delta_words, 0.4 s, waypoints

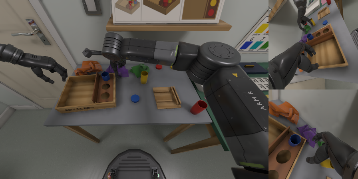R -97 359 412, 0 100 0, -10 0 100, 70, tips 15 5 125, 24 89 125, 6 90 125, -10 40 66, -21 39 59. L -371 328 316, 0 100 0, -91 0 -42, 35, tips 15 -22 124, 24 -71 125, 6 -72 125, -10 -40 66, -22 -39 59. Base. Head 0 42. Camera 469, 0 79 62, 100 0 0

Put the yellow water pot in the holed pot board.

R right 133 down 42 away 15 tipaway 0 open 1t500500500i500500500m500500500r500500500l500500500 L right 0 tipaway 0 open 1t500501500r500500500l500500500 B500500500
